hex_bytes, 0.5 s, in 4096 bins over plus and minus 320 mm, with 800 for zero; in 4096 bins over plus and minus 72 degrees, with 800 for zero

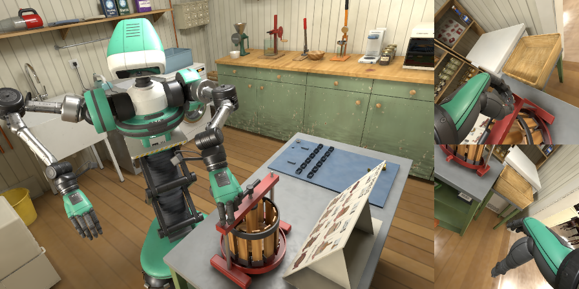R -517 672 667, 0 100 -1, 66 0 -75, 96, tips 15 -12 123, 21 105 125, 4 106 125, -12 107 122, -28 104 102. L -36 544 529, 1 100 0, -32 0 95, 18, tips 14 -28 124, 24 -61 125, 6 -61 125, -10 -43 56, -22 -42 51. Base. Camera 808, -5 50 86, 99 10 0

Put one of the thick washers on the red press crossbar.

8008008008008008000008008008008008008008008008008008008008008008008077FE82E800800800F99800800800800800800800800800800800800800800800800800800
